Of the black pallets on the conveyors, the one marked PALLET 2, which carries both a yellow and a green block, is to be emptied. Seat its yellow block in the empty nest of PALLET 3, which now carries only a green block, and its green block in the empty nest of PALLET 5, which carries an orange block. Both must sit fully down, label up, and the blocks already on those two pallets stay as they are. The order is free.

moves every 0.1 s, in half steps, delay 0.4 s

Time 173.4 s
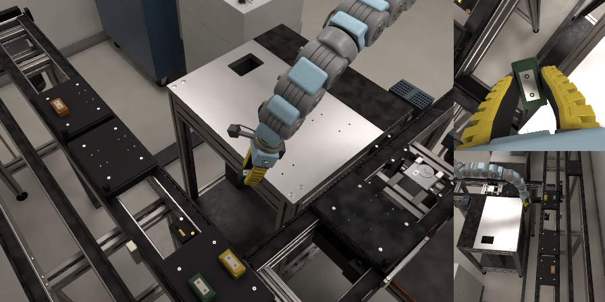C552 R506711396472596499498500600028e564621430

B557504448
B562507444
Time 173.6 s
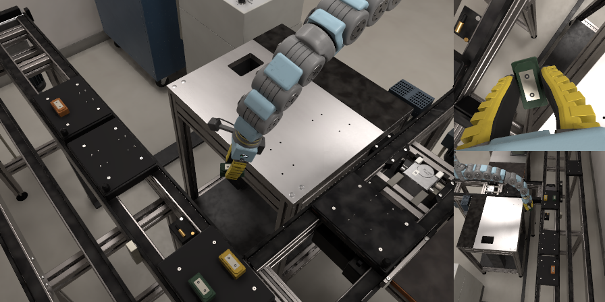C552 R494711401472596501503500600028e554621432

B565511442
B566514441
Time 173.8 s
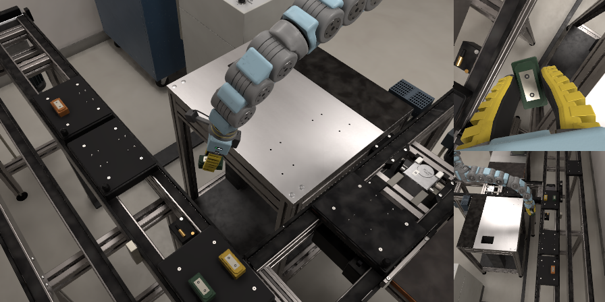C552 R479711407472596503511500599028e542621434

B567517439
B568521438
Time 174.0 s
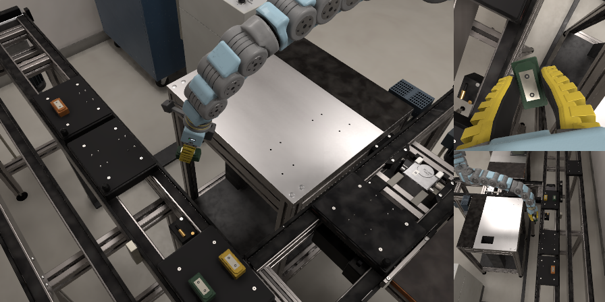C552 R463711415473596505519500598028e528621436

B567524438
B565527439
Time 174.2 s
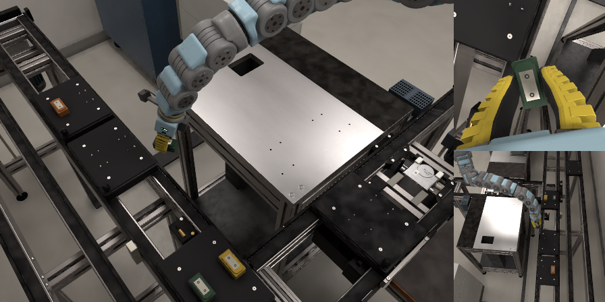C552 R447711424473596507528500596028e514621439

B562530440
B559531441
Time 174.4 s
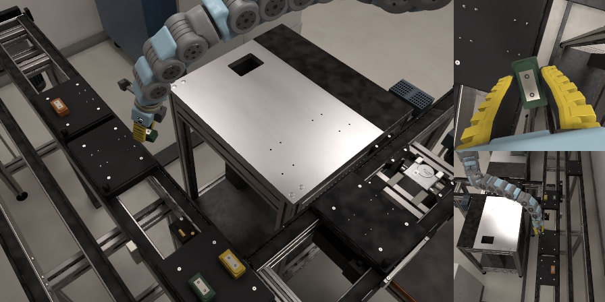C552 R432711433474596510537500593028e500621443

B555532443
B551533446
